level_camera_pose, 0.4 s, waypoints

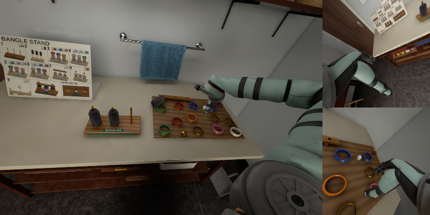R 316 404 480, 0 100 0, 80 0 59, 59, tips 12 4 104, 18 75 106, 4 75 105. L -455 215 -146, 0 100 0, 59 0 -81, 81, tips 13 10 103, 18 -89 104, 3 -90 105. Base. Head -37 31. Camera 521, 9 66 74, 99 -14 0
R579601370500600500580500559059t500500500i500500500m500500500 L386554214500600500559500419081t500500500i500500500m500500500 B500500500 E500500

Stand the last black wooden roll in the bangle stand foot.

R575603370500598481597505523059t500499500i500501500
